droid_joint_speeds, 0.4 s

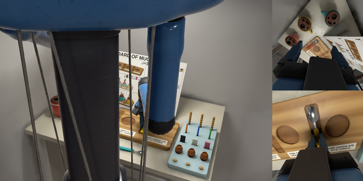R joints 3 -11 99 0 -88 27, 364 -228 36, 0 0 -100, -49 -87 0, 14. L joints -17 52 49 0 -101 27, 680 29 278, 0 0 -100, 16 -99 0, 94. Torso joints 845. Base. Camera -654 -24 843, 85 -13 -51, -14 -99 3

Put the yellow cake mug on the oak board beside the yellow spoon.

[0.00, -0.02, 0.06, 0.00, -0.04, 0.00, 0.70, 0.01, -0.10, 0.19, -0.02, -0.06, -0.02, 0.00, 0.000, 0.000, 0.000, 0.000]
